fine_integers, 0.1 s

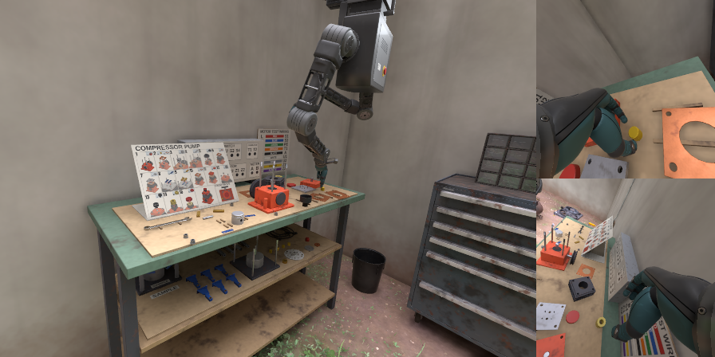R 364 -157 404, -1 0 -100, 65 76 0, 60, tips 15 9 124, 21 84 126, 4 85 125, -12 85 122. L 161 -115 46, 0 0 -100, -26 96 0, 23, tips 15 -20 124, 15 -73 125, 6 -43 74, -10 -40 66. Base. Camera -353 1308 425, 51 -82 -24, -84 -54 6
36439,-15738,40374,-10789,-29421,-10,5989,1493,949,12449,2099,8423,12559,409,8453,12534,-1240,8527,12168,16103,-11490,4637,4170,-31092,-29,2283,1521,-2038,12394,1542,-7312,12496,613,-4331,7437,-1025,-4016,6601,0,0,0

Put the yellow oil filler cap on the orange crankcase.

36474,-15729,40392,-10788,-29420,-18,5988,1507,919,12450,2094,8419,12561,406,8462,12533,-1243,8511,12167,15632,-11688,3138,4178,-31086,-20,2287,1537,-2039,12396,1533,-7329,12497,608,-4331,7386,-1025,-4017,6631,2,5,0
